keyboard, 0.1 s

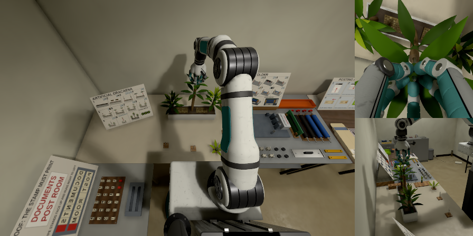R 130 642 701, 1 100 -1, -80 1 60, 13, tips 0 -14 146, 13 -4 146, 9 12 145, -9 12 146, -13 -4 146. Base. Head 0 57. Camera 1048, 0 84 54, 100 0 0

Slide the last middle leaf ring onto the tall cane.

> f7 x13
